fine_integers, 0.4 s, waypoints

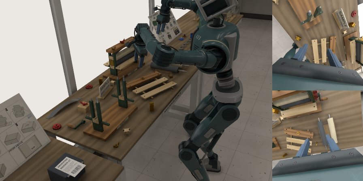R 392 -320 308, 23 0 -97, -35 -94 -8, 56. L 452 147 285, 18 -10 -98, 52 -84 18, 66. Base. Camera 108 1600 986, 21 -83 -51, -98 -21 -5
39247,-32004,30776,-30306,5551,-3468,5590,45204,14654,28454,28714,8285,2218,6568,0,0,0

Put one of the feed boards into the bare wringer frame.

39184,-31998,30797,-30306,5550,-3478,5590,45144,14674,28491,28709,8283,2232,6568,-1324,-5128,-389
